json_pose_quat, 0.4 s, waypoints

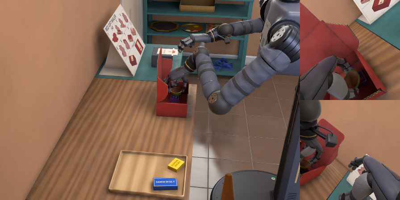R 440 -250 963, 53 21 -82, 76 30 57, 76, tips 15 1 124, 23 92 125, 6 92 125, -10 40 66, -21 39 59. L 477 -70 856, 0 1 -100, -100 -2 0, 47, tips 16 -15 124, 24 -77 125, 6 -77 125, -10 -43 55, -22 -42 51. Base. Camera 361 1552 1763, 13 -85 -51, -99 -15 0
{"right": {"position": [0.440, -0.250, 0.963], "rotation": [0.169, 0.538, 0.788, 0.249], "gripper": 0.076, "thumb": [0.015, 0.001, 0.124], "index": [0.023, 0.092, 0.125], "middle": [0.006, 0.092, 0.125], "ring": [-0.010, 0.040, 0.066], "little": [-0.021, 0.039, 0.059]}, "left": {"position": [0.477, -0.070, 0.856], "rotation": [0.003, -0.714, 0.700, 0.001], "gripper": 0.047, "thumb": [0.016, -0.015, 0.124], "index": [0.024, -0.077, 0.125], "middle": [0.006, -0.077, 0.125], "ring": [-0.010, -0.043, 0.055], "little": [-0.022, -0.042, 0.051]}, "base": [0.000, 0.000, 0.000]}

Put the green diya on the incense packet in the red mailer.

{"right": {"gripper": 0.075, "thumb": [0.015, 0.002, 0.124], "middle": [0.006, 0.092, 0.126], "ring": [-0.010, 0.041, 0.066]}, "left": {"position": [0.476, -0.070, 0.854], "rotation": [0.003, -0.715, 0.699, 0.000], "gripper": 0.032, "thumb": [0.015, -0.028, 0.123], "index": [0.023, -0.071, 0.125], "middle": [0.006, -0.070, 0.124], "little": [-0.021, -0.042, 0.051]}}
